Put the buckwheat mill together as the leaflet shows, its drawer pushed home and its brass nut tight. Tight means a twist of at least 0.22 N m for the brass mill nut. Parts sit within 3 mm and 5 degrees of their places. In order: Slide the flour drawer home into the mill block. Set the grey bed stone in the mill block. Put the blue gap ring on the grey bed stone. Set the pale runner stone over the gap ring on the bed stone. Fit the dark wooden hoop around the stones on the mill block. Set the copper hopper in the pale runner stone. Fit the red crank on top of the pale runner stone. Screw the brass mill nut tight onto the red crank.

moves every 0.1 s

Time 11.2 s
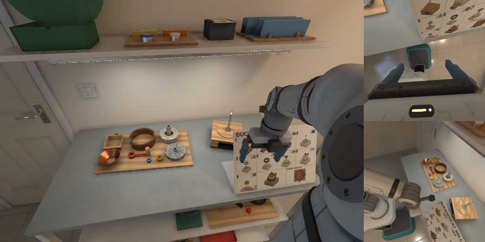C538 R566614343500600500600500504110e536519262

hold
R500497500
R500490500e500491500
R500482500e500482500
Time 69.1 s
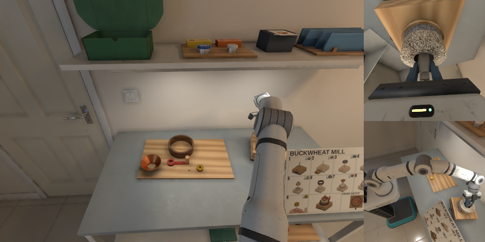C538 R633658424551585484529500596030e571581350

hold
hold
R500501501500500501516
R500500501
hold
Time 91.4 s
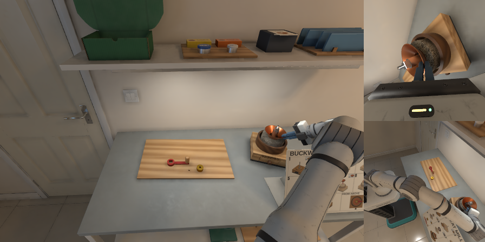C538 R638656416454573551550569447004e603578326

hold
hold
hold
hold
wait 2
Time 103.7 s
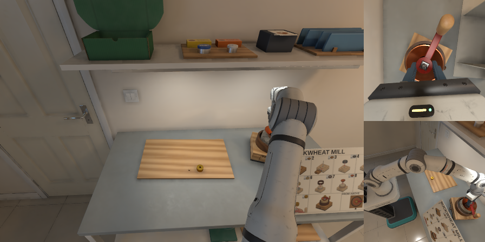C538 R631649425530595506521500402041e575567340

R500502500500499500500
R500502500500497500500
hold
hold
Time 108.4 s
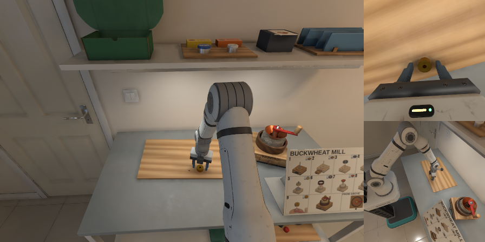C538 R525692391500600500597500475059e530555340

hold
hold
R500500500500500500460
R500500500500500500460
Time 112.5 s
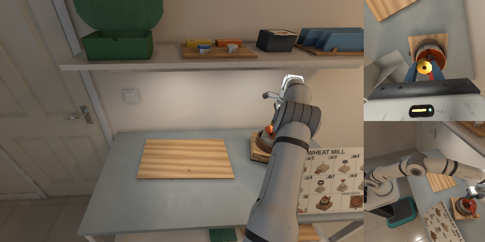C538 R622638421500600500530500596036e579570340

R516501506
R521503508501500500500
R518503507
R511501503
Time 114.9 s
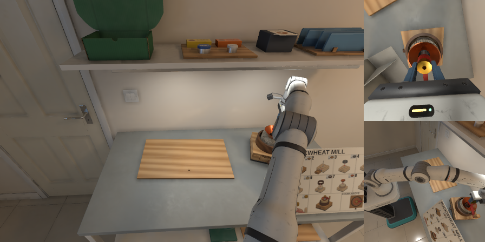C538 R630641425501600501529499596036e584580343

R501504498
R503504498
R504504499
R504504500
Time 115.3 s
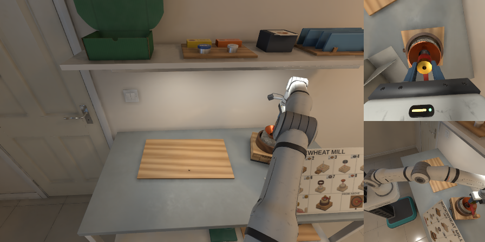C538 R631642424500600501529499596036e584581343

R502500502
R502499503
R501499503
R500499503
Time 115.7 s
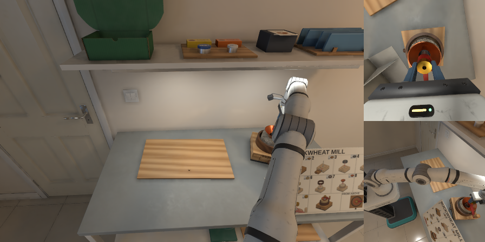C538 R631642424500600499529501596036e585584344

R500499502
R500499501
hold
R500499500
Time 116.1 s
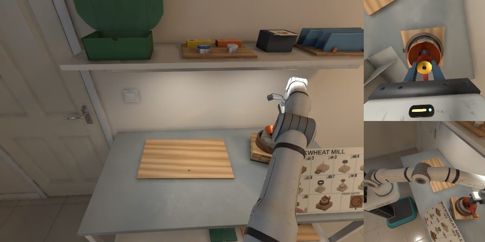C538 R631642424500600500530500596036e584582344

hold
hold
R500502500
R500504501
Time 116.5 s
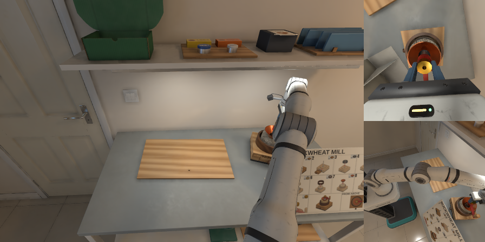C538 R631642424500600500530500596036e584582343

R500506501
R500506501
R500504501
hold
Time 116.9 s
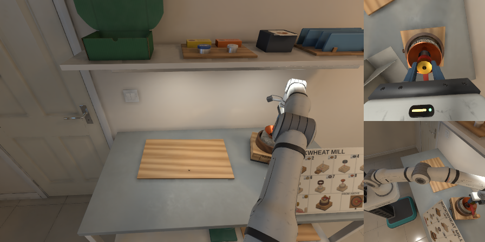C538 R631644424500600500530500596036e584582344

hold
R500502501501522500500
R500502501501544500500
R500502501501554500500
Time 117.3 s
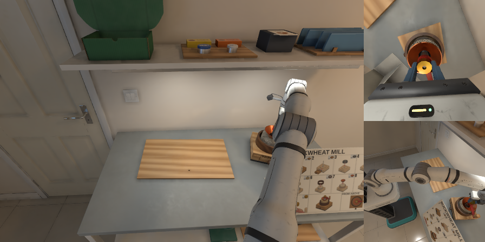C538 R630644424500600500556500583036e584582343

R500502501501555500500
R500502501501555500500
R500502501501555500500
R500502501501555500500
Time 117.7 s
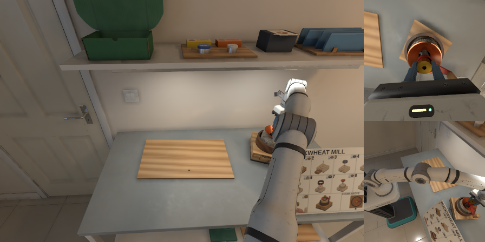C538 R631644424500600500598500519036e584582344

R500502501501555500500
R499502501501555500500
R499502501501555500500
R499502501500555500500
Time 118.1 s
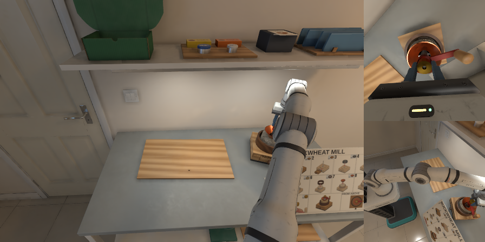C538 R631644424500600501583500444036e584582343

R499502501500555500500
R499502501501555500500
R499502501501555500500
R499502501500555500500
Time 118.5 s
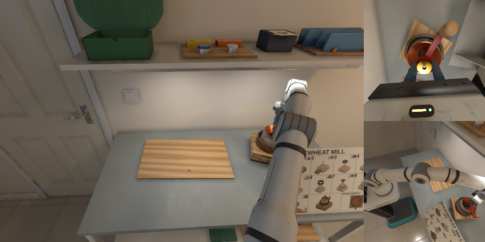C538 R631644424500600501519501402036e584582343

R499502501501555500500
R499502501501555500500
R499502501501555500500
R499502502501555500500
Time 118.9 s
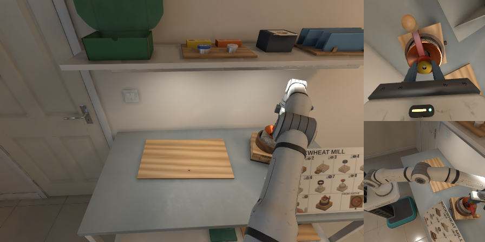C538 R631644424500600500444500417036e584581343

R499502502501555500500
R499502502501555500500
R499502502501555500500
R499501502501555500500
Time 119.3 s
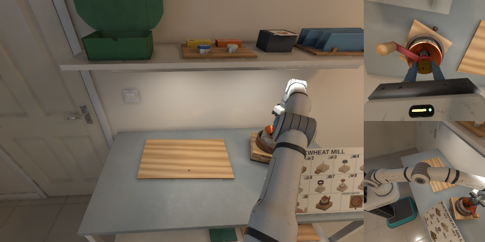C538 R631644424500600500402500482036e584582344

R499501502501552500500
R499501502501533500500
R500501502501513500500
hold
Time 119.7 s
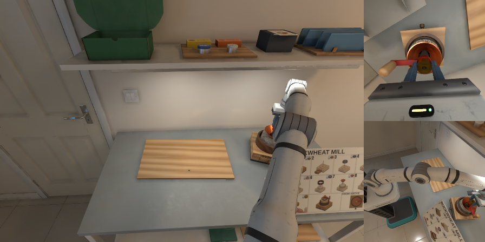C538 R631644424500600500405500530036e584582343

hold
R500502502500500500511
hold
hold
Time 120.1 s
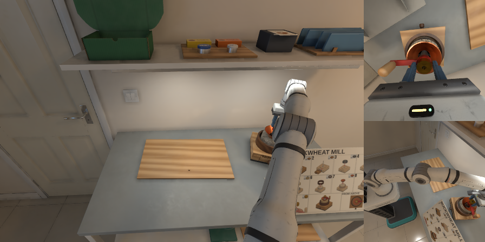C538 R631645424500600500405500530047e584583344

hold
R500499499501497500500
R500499500501478500500
R500499500500457499500
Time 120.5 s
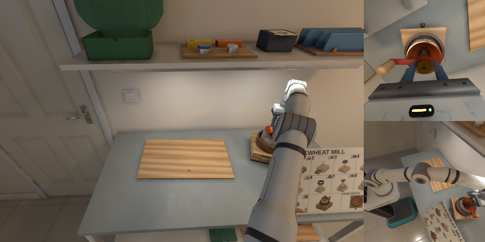C538 R631645425500600501402500518047e584582343

R500500500500445499500
R499500500500443500500
R500500499500443500500
R500500499500443500500
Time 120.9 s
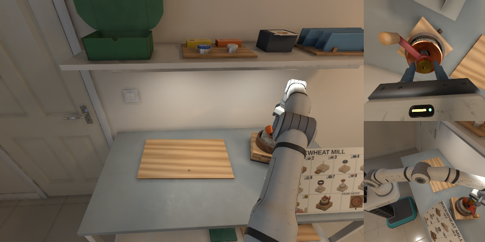C538 R630645425500600501419501442047e584581343

R500500500499443500500
R500500500499443500500
R500500500500443500500
R500499500500443500500
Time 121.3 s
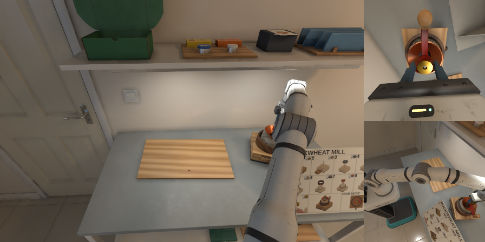C538 R630645424500600501487501401047e584582343

R500499499500443500500
R500501500500443500500
R500500500500444500500
R500500499500444499500
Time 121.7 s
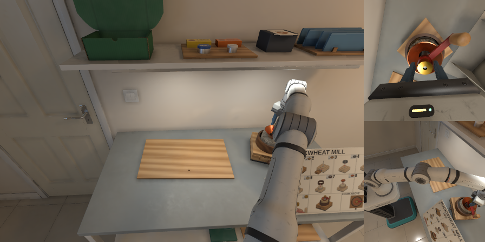C538 R630645425500600501564501423047e584582343

R500500500500443499500
R500499500500443500500
R500500500499443500500
R500500499500443500500
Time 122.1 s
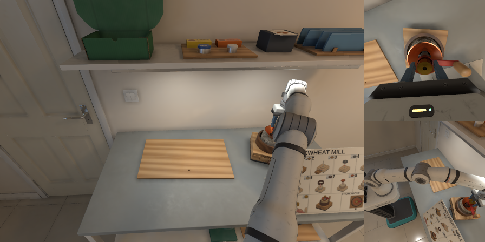C538 R631645425500600501600500495047e584582343

R499500500500443500500
R500499500500443500500
R500500500500443499500
R500499500500443499500
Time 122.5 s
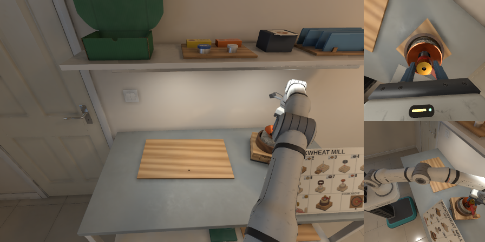C538 R630645424500600501572500570047e584582343

R500498499500443500500
R500500499500443500500
R501501500500443500500
R500500500500443499500
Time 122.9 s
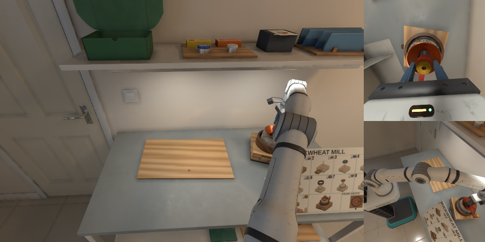C538 R630645424500600501497499600047e584582343

R500500500500444499500
R500499500500447500500
R500500499500466500500
R501501499500487500500
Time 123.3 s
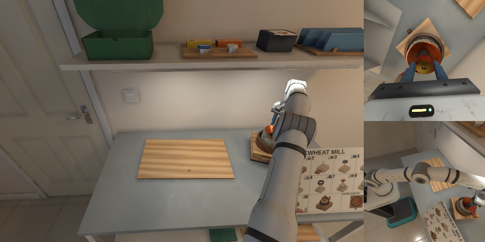C538 R630645424500600501434500575047e584581343

hold
hold
hold
R499499500500500500460
R500499500500500500460
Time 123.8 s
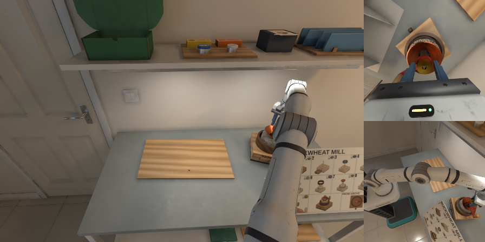C538 R631645424500600501433500574047e584581343

R500500500500500500460
R500500499500500500460
R499500500500500500463
hold
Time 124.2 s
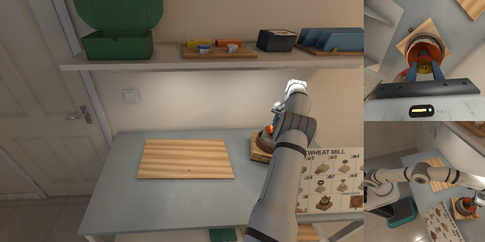C538 R631645424500600501433500574036e584581343

R499500500500512500500
R499500500500534500500
R499500500500551500500
R499500500500557500500
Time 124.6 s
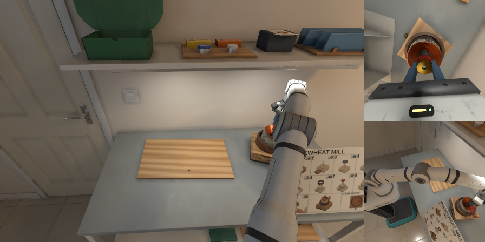C538 R631645424501600500468500595036e584582343

R499500500500557500500
R499500500501557500500
R499500501501557500500
R499500501501558500500
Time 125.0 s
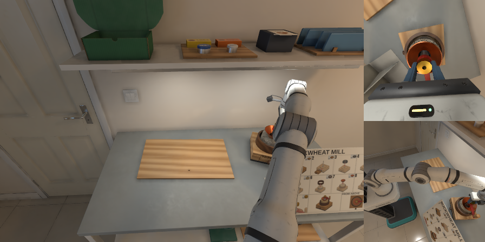C538 R631645424500600500547500588036e584582343

R499500501501558500500
R499500501501558500500
R500500501501557500500
R500500502501557500500
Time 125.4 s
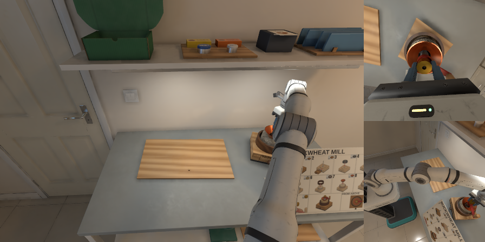C538 R631645424500600500597500525036e584582343

R500499502501557500500
R500499502501557500500
R500499502501558500500
R501499502501558499500
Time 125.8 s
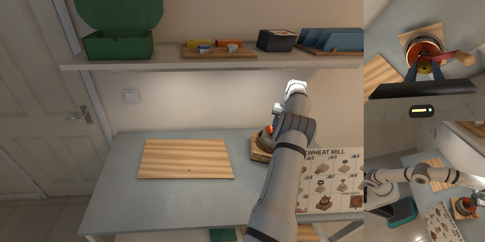C538 R630645424500600500584500446036e584582344

R501499501501557499500
R501499501501557499500
R501499501501557499500
R501499501501557499500
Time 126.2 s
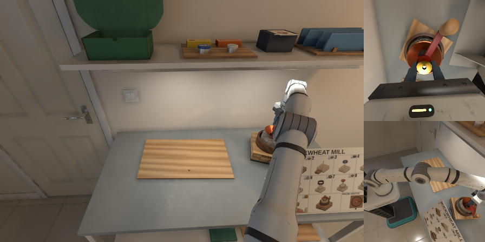C538 R630645424499600500517500401036e584582343

R501499501501557499500
R501499501500557499500
R501499500500557499500
R501499500500557499500
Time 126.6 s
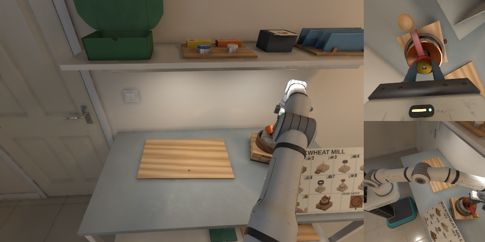C538 R630645424500600501439500420036e584582343

R501499500500557499500
R501499500500557500500
R501499500500557500500
R501499500500557500500
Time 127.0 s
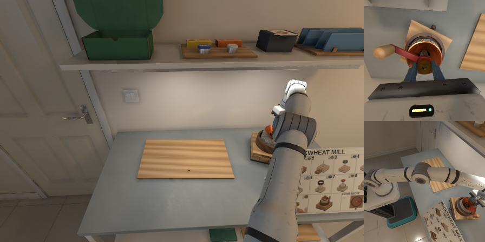C538 R631645424500600501400500490036e584582343

R500499500500545500500
R500499500500523500500
hold
hold
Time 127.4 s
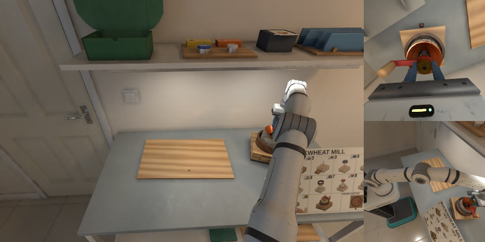C538 R631645424500600501405500531036e584582343

R500499500500500500511
hold
hold
hold
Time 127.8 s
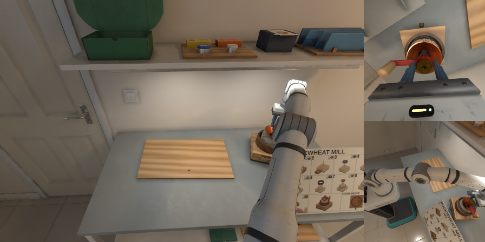C538 R631645424500600501405500531047e584582343

R500500499500496500500
R500500499500477500500
R500499499500456500500
R500500500500445500500
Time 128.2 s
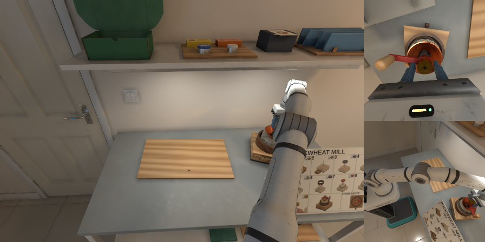C538 R631645424500600501400500500047e584582343

R500500500500443500500
R500500500500443500500
R500499500500443499500
R500500500500443499500
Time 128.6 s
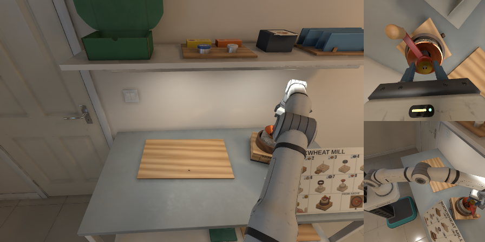C538 R631645424500600501432501426047e584581343

R499500500500443500500
R500500499499444500500
R500500499500444500500
R500500500500443500500
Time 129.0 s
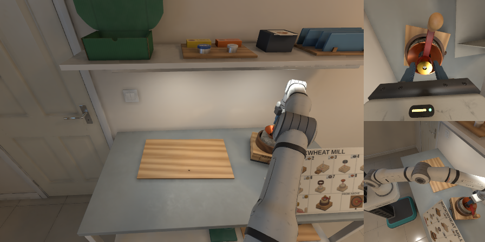C538 R631645424500600501507501400047e584581343

R500499500500443500500
R500499500499443500500
R500500499499443500500
R500500500500443500500
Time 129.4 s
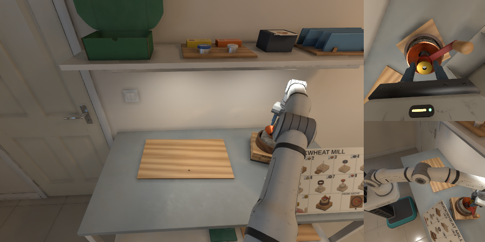C538 R631645424500600500578500438047e584582343

R500499500500443500500
R500499500500443499500
R500500500500443499500
R500500500500443500500
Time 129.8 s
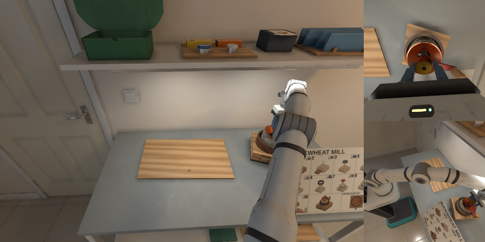C538 R631645424500600501599499515047e584582343

R500500499500443500500
R500500499500444500500
R500499500500444500500
R500500500500443500500
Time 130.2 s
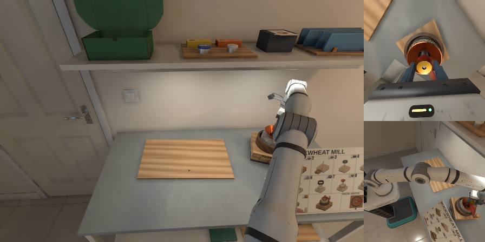C538 R631645424500600501557499582047e584582343

R500500500500443500500
R500499500500443499500
R500499500500443499500
R500500500500443500500
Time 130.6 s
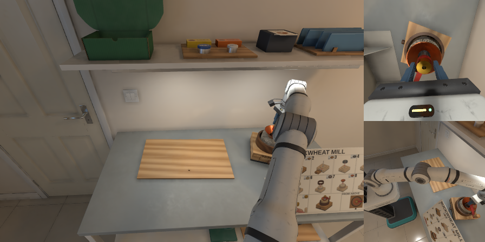C538 R631645424500600501478499597047e584582343

R500500500500447500500
R500501499500466500500
R500501500500487500500
R500501500500498500500
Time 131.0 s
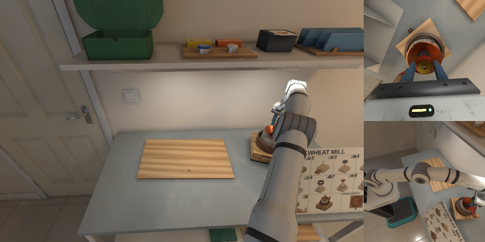C538 R631645424500600501433500574047e584582343

R500500500
hold
R500499499500500500460
R500500500500500500460
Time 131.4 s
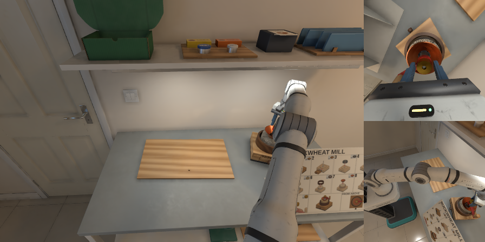C538 R631645424500600501433500574047e584582343

R500500500500500500460
R500500500500500500462
R499500500500504500500
R499500500500523500500
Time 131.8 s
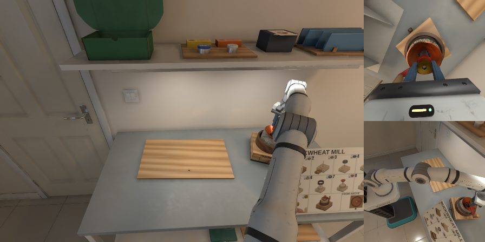C538 R631645424500600501434500575036e584582343

R499500500500544500500
R499500500500555500500
R499500500500557500500
R499500500500557500500
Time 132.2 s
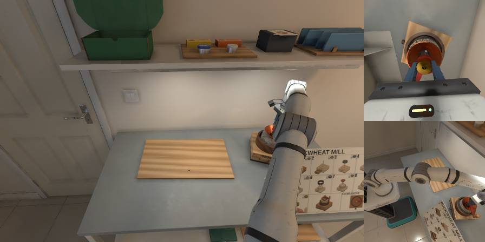C538 R631645424500600500499500600036e584582343

R499500500501557500500
R499500501501557500500
R499500501501557500500
R499500501501557500500
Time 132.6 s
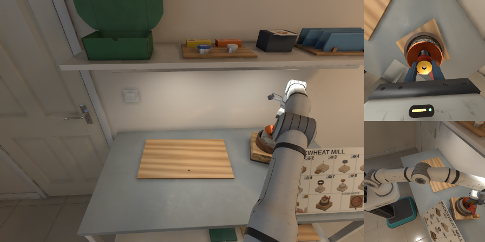C538 R631645424500600500572500569036e584582343

R499499501501557500500
R500499502501557500500
R500499502501558500500
R500499502501558500500
